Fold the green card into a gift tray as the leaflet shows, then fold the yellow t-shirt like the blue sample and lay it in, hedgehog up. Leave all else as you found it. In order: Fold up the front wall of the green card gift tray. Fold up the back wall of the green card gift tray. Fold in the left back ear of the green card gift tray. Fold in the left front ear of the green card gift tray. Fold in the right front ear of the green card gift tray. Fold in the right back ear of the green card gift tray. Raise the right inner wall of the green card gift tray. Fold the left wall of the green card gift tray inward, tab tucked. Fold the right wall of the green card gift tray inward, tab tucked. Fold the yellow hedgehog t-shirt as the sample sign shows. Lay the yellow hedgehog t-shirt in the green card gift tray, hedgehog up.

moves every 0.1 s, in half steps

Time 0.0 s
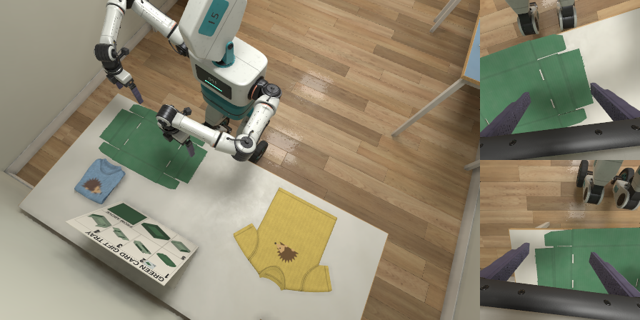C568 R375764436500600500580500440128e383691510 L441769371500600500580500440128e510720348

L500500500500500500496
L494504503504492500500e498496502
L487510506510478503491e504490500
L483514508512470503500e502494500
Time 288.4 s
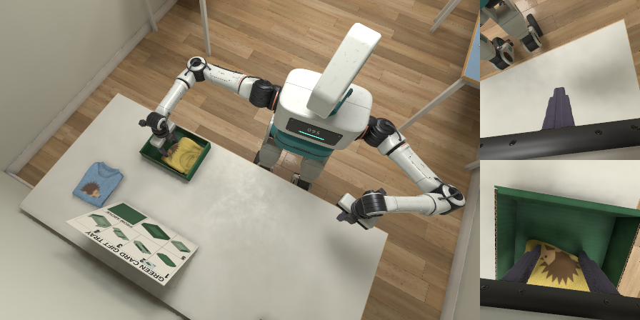C568 R422796379500600500546500589080e460726444 L608757290500600500574500433000e680709299

R483502508
R489502505
hold
hold
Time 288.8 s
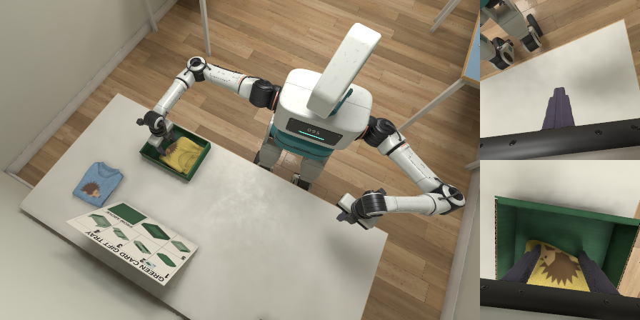C568 R420796381500600500546500589079e460726444 L608757290500600500574500433000e680709299

hold
R500470500
R502440500
R509428495
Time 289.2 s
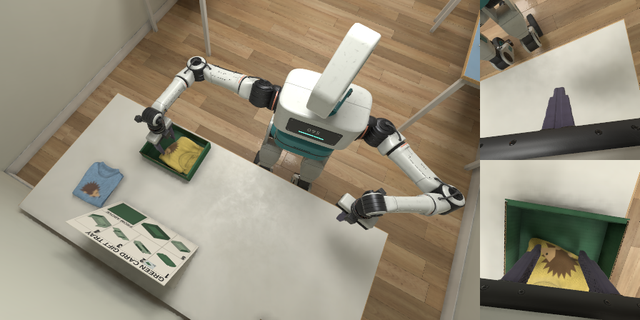C568 R420788381500600500546500589080e460726444 L608757290500600500574500433000e680709299

R519434490
R533446482
R541460477
R528478485
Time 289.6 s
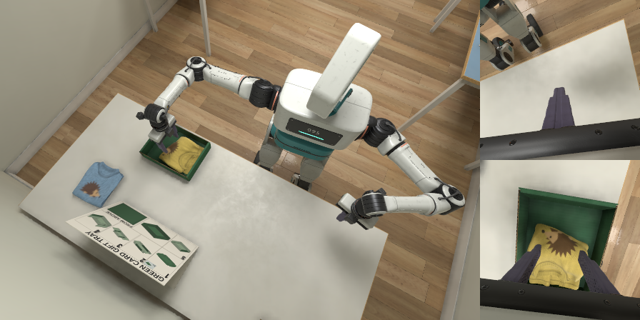C568 R427777377500600500546500589080e460725443 L608757290500600500574500433000e680709299

R509492495
hold
hold
R504510502491500505504e514524520
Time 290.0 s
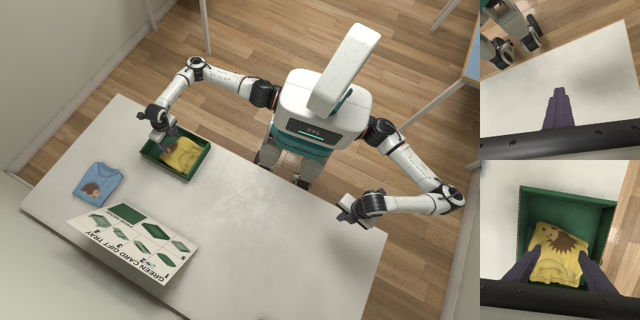C568 R427777377500600499546501589080e459725443 L608757290500600500574500433000e680709299

R505520505481500510507
R503524504476500511500
R503522504476500511510
R504520502476500513500
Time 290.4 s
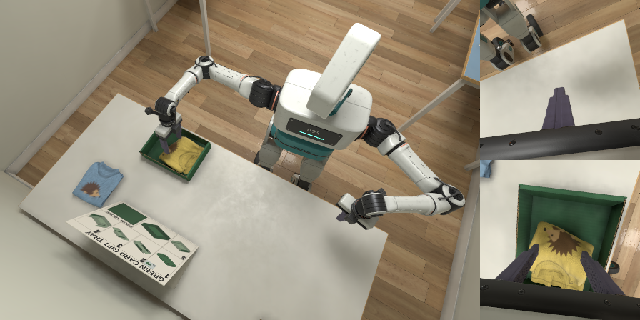C568 R428782378491598482545520587090e467733453 L608757290500600500574500433000e680709299

R504520502478500511500
R504522502487500506500
R502526502
R500528500
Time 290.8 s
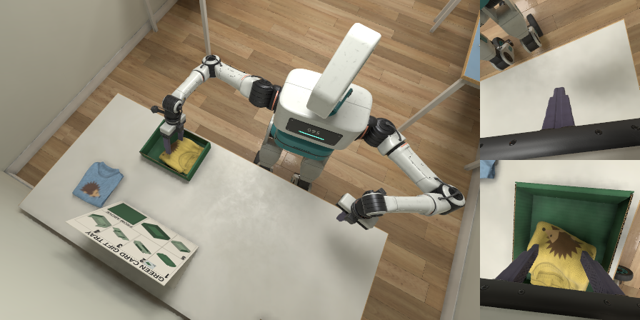C568 R429787378487596474544529585089e474739459 L608757290500600500574500433000e680709299

R500528500e506510503
R500528500
R500526500
R500518502
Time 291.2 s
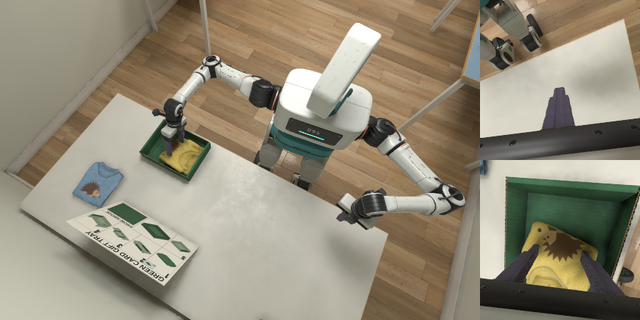C568 R429792378487596474544529585089e475740459 L608757290500600500574500433000e680709299

hold
hold
R494506503
R489506507
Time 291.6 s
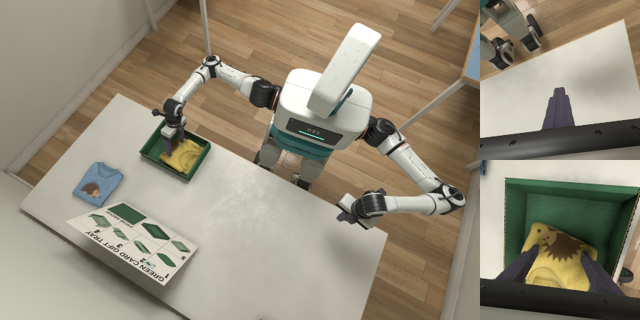C568 R428792378487596475544528585089e475739459 L608757290500600500574500433000e680709299

R485504508
R483504510
R483506508
R483504508
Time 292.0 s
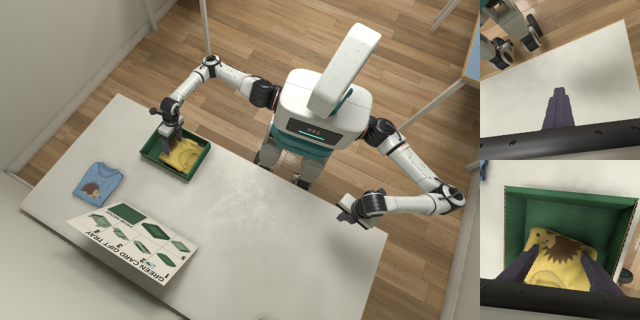C568 R425792380487596475544528585089e474739459 L608757290500600500574500433000e680709299

R483504508
R485506510
R485504510
R485504508e504506502
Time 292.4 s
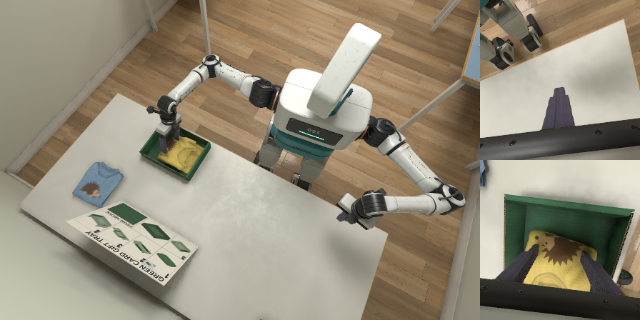C568 R422792381487596474544529585089e474739459 L608757290500600500574500433000e680709299

R489506505e502510498
Re502506500
hold
hold
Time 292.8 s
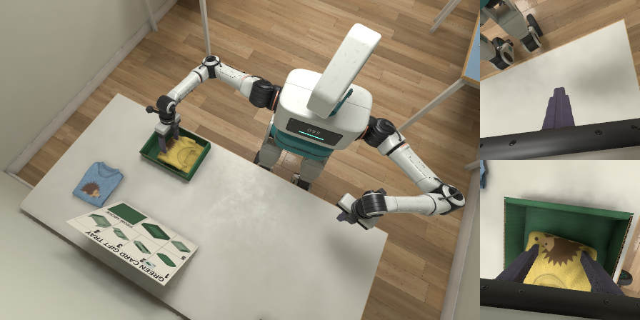C568 R422792382487596475544528585089e474739459 L608757290500600500574500433000e680709299

R494504503
R489504507
R487504506
R487502504
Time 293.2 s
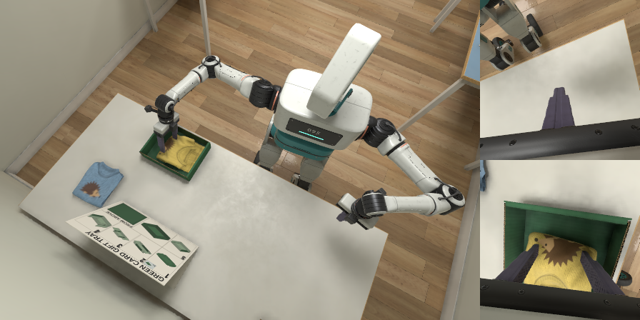C568 R420792383487596475544528585089e474739459 L608757290500600500574500433000e680709299

R492490503
R496476501502500500504
R500462498506500497500
R503454492511500495511
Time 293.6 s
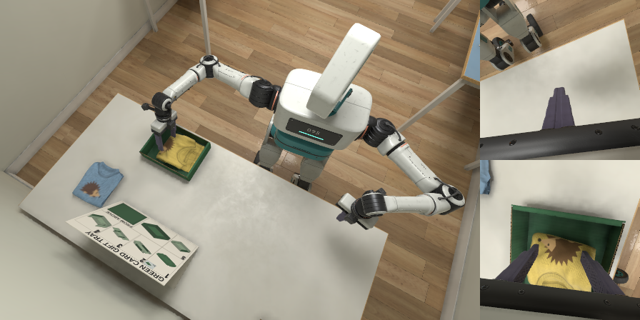C568 R419786383489597478545525586093e472737457 L608757290500600500574500433000e680709299

R507452489513500494500e468478468
R514452488515500492510
R520456486517500492500
R522458487519500490509
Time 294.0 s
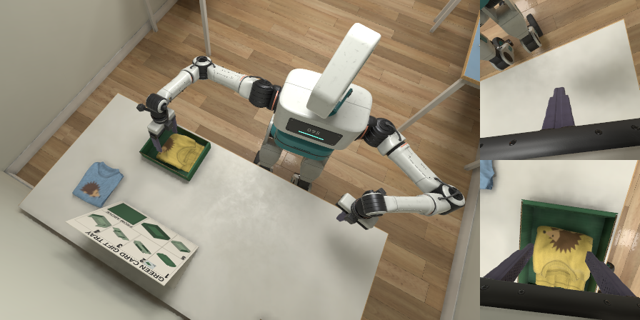C568 R423776380494599490546512588119e465731450 L608757290500600500574500433000e680709299

R524458487519500490500
R524460487517500490500
R513476492511500493500
R504492497
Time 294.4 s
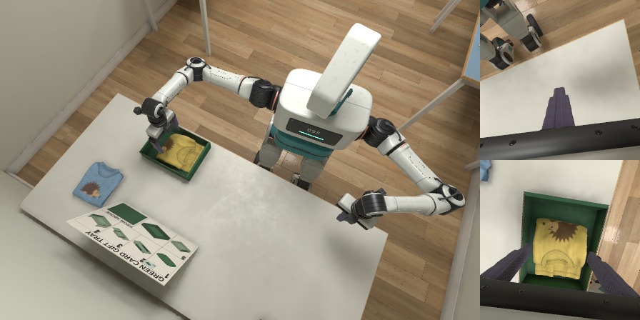C568 R426769378500600500546500589120e459724442 L608757290500600500574500433000e680709299

hold
hold
R504504499502484500495
R508508497502468500490
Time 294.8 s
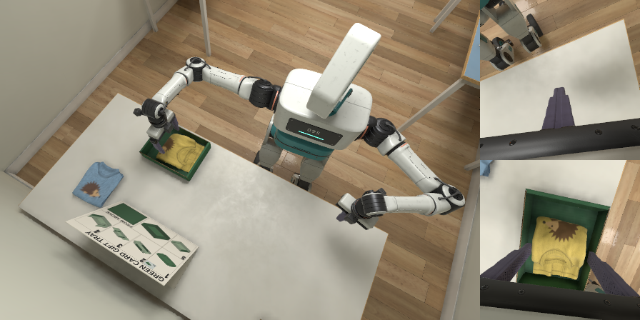C568 R427770377500600501539499592120e459724442 L608757290500600500574500433000e680709299

R510508497502462500500
R510508497502462500485
R511508495502462502500
R509506495502462502495
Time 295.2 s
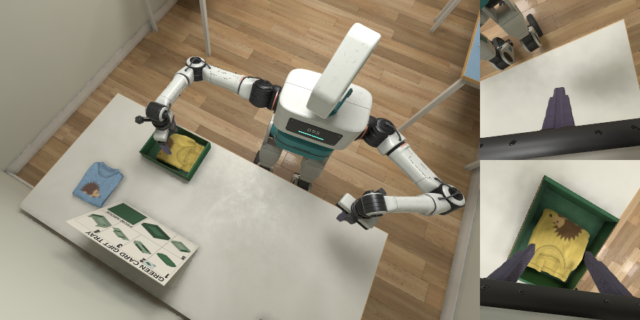C568 R429771377499600502511498599100e459724442 L608757290500600500574500433000e680709299

R508506497502464500500
R510508497502464500495e500508498
R511508495502464500500
R511506495502462500495
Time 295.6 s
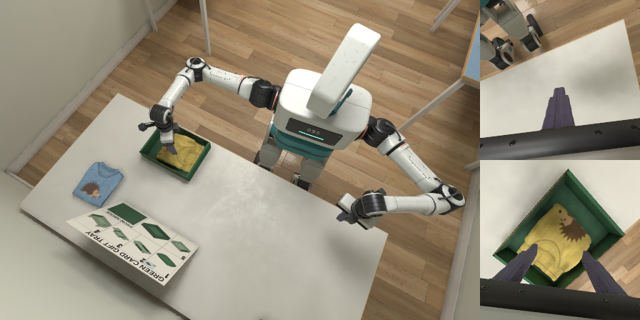C568 R432773376497600504483496598090e459724442 L608757290500600500574500433000e680709299

R510506497502462500500
R510508497502464500495
R508508497502464500500
R509508495502464500495
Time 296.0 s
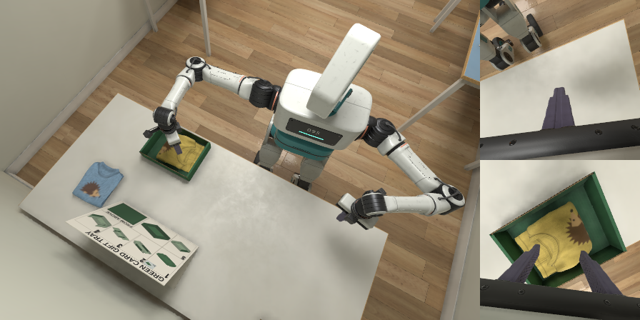C568 R434774375496600504456494589080e459724442 L608757290500600500574500433000e680709299

R511506495502464500500
R510506497502462500495
R508508497502462500500
R511508495502464500494
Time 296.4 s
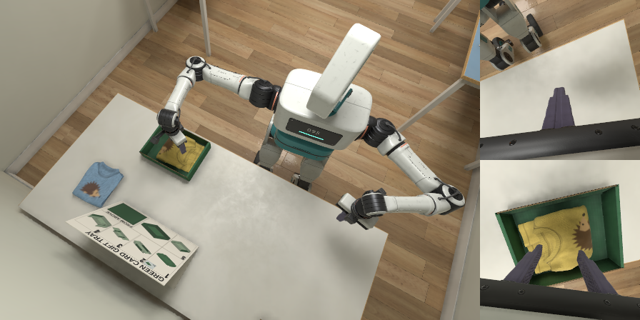C568 R436776374494600505432493573069e459724442 L608757290500600500574500433000e680709299

R511508495502464500500
R511506495502464500495e502508502
R510506497502464500500
R508506497500466500500
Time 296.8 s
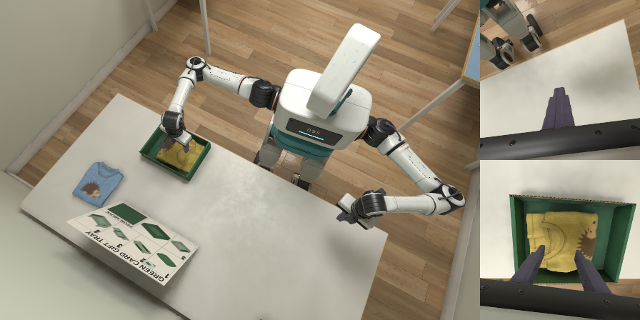C568 R438778373493600504415491551064e459725442 L608757290500600500574500433000e680709299

R504506497500478500500
hold
R500500500
hold
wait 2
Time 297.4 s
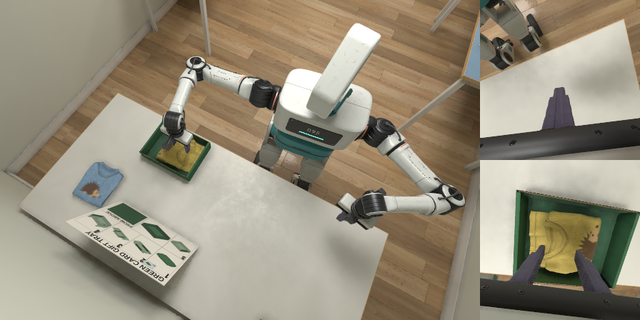C568 R439778373492600504412491546064e459725443 L608757290500600500574500433000e680709299

R506516499499500496495
R513534496497500494500
R513540496495500491500
R515540496495500491500
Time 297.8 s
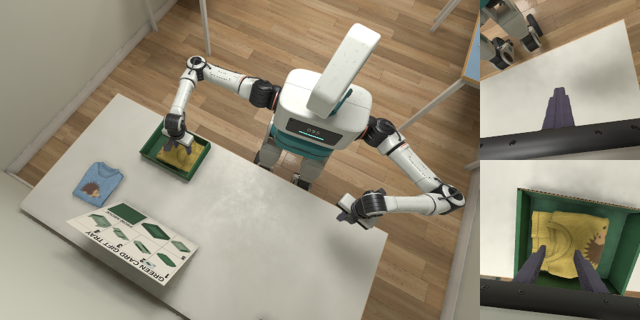C568 R441784373497600502411496546059e460725444 L608757290500600500574500433000e680709299

R515540494495500491495
R513538494495500491500
R506530497497500496495
R502522498
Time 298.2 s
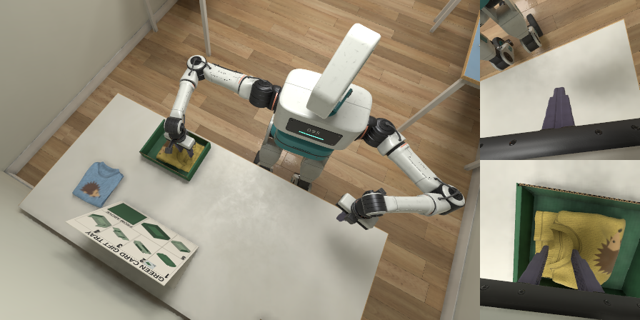C568 R443792372502600499411502546049e461725445 L608757290500600500574500433000e680709299

R502520500498500500495
R500520500
R500520500500500500495e500506498
R500518500
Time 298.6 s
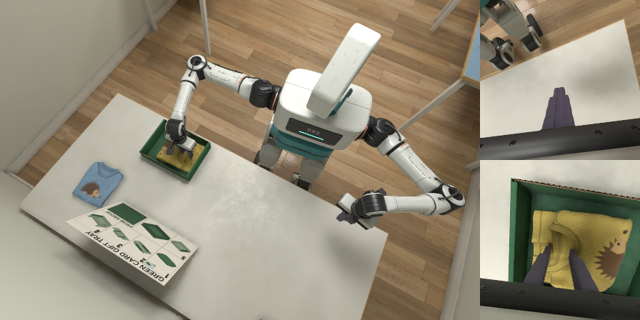C568 R443796371502600499411502546039e461726445 L608757290500600500574500433000e680709299

R498512502500500500495
R496510503
R496508503500500498495
R496508503
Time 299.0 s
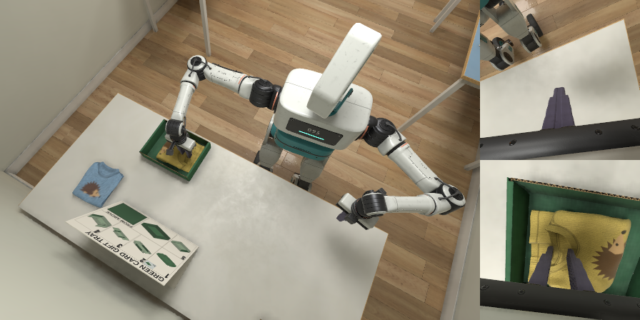C568 R442796372501600499411501546029e461726445 L608757290500600500574500433000e680709299

R496508503498500498495
R494508503
R496510503500500498495
R494510503
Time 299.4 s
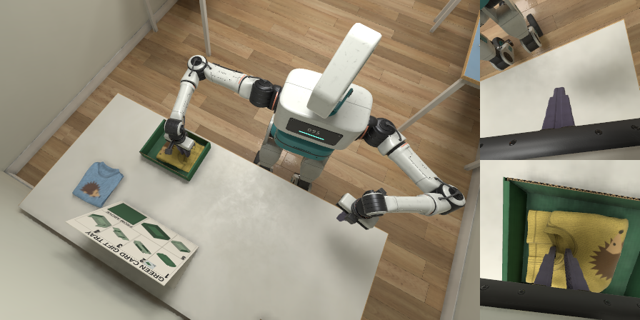C568 R441797372501600499411502546019e461726445 L608757290500600500574500433000e680709299

R496508503500500498495
R493510505
R493510505500500498496
R493508505
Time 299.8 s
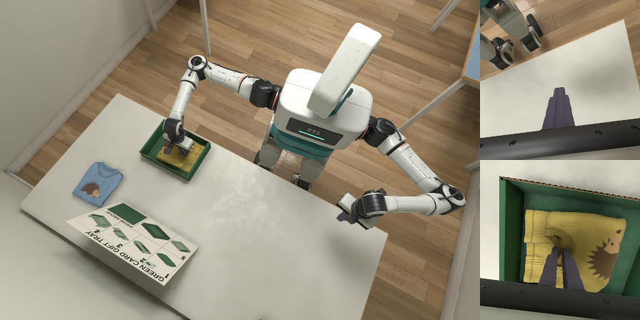C568 R440797373501600499411502546010e461726445 L608757290500600500574500433000e680709299

R494510503500500498497
R493510505
R496508503500500498497
hold
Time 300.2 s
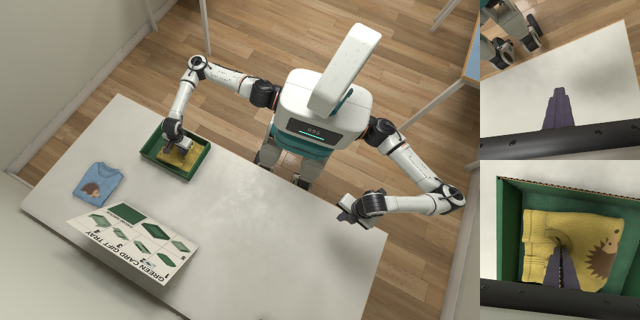C568 R439797373502600499411502546003e461726445 L608757290500600500574500433000e680709299

R498510502500500500500
hold
hold
R498502502500500500505
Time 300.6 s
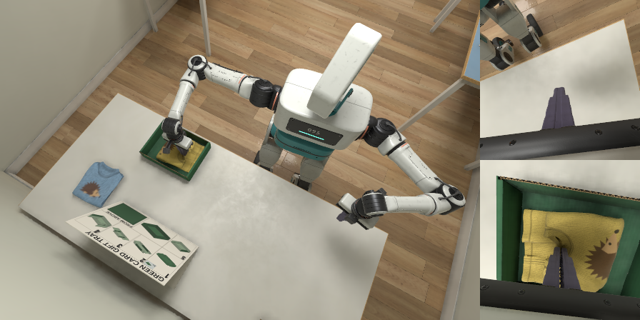C568 R439797373502600499411502546003e461726445 L608757290500600500574500433000e680709299

R500492502
R502484500502500502500
R506478499503500504500
R509476495503500506500
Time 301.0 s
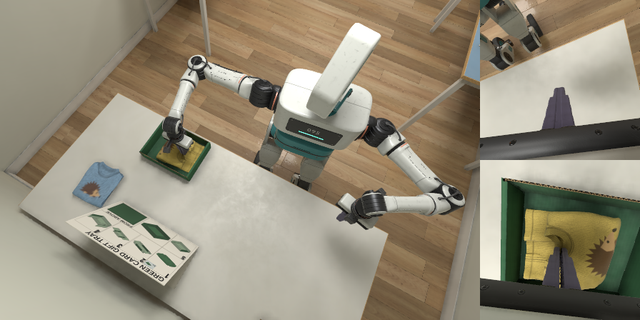C568 R440793373500600500411500546003e461726446 L608757290500600500574500433000e680709299

R509478495503500506500
R504486497503500504500
hold
hold
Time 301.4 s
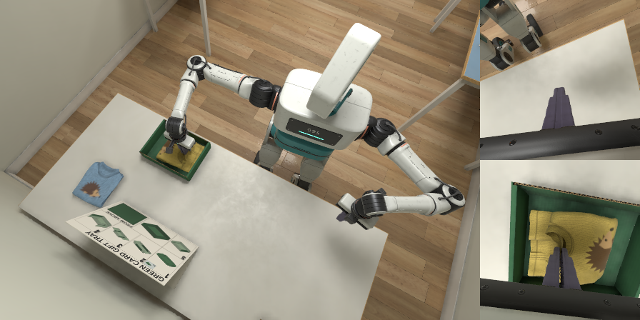C568 R441790373497600502411496546003e460725445 L608757290500600500574500433000e680709299

hold
hold
R507500495
R513498492
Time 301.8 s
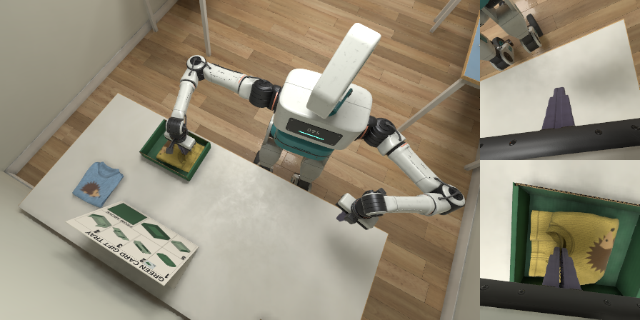C568 R442790372497600502411496546003e460725444 L608757290500600500574500433000e680709299

R517498490
R517500490
R515500492
R515500492
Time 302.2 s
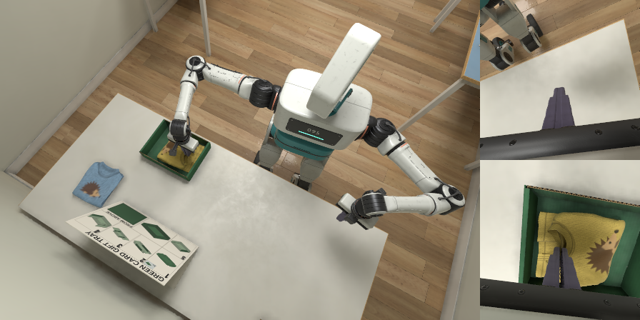C568 R445790370497600502411496546003e460724443 L608757290500600500574500433000e680709299

R515500492
R515500494
R508500497
R502500498
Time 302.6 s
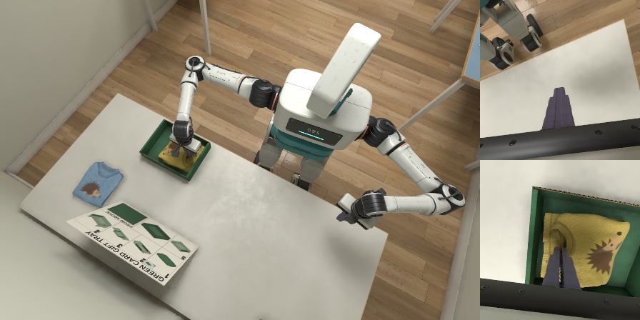C568 R448790369497600502411496546003e459724442 L608757290500600500574500433000e680709299

hold
hold
R500508500499500496500
R498516502497500494500
R496518503495502491500e507512511
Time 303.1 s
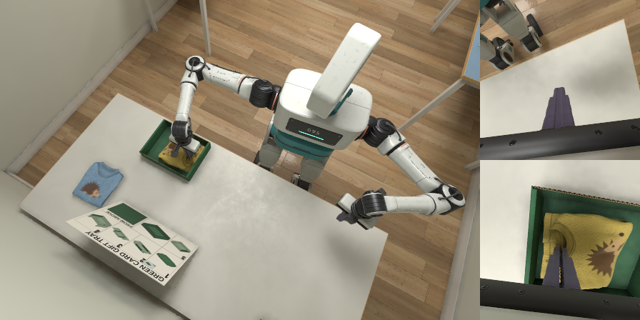C568 R447792369499600501411499546003e459724443 L608757290500600500574500433000e680709299

R498516502495500491515
R504510497497500494511
R511504493499500496523
R513500494498500498500
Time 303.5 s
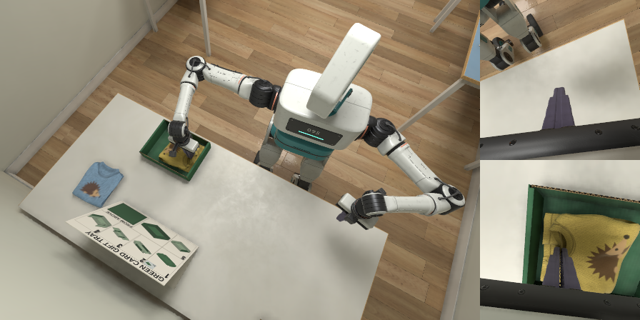C568 R448794368504600498411505546009e460725443 L608757290500600500574500433000e680709299

R513500496
R506496497
R500490498
R496476501
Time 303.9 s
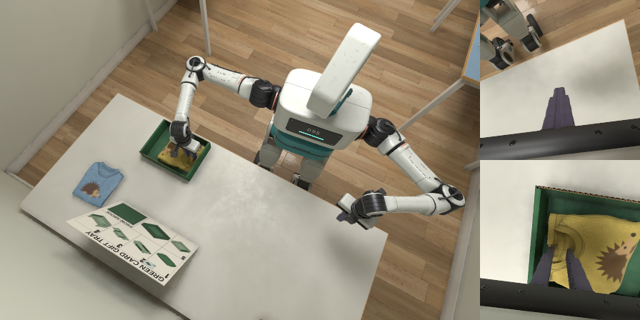C568 R450793368505600498411505546026e460725443 L608757290500600500574500433000e680709299

R496460503
R493446505
R489440509502500502520
R484442516
